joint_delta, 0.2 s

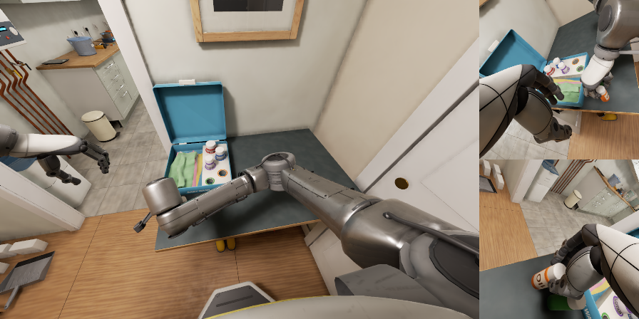R joints 62 9 -83 110 23 -86 71, 469 196 80, 7 -8 -99, 78 63 0, 25, tips 15 28 134, 26 67 136, 7 70 135, -11 44 65. L joints 67 104 -63 133 113 -46 -15, 490 337 284, 0 0 -100, -55 83 0, 48, tips 13 -19 134, 25 -83 135, 7 -83 135, -11 -83 131. Torso joints 782. Base. Head -12 46. Camera 134 -13 632, 68 -14 -72, -20 -98 0

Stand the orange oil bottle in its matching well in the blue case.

R503500504504504495499485t501515496i499492498m500494497r500501497 Lt500500500m500500500r500500500 B500500500
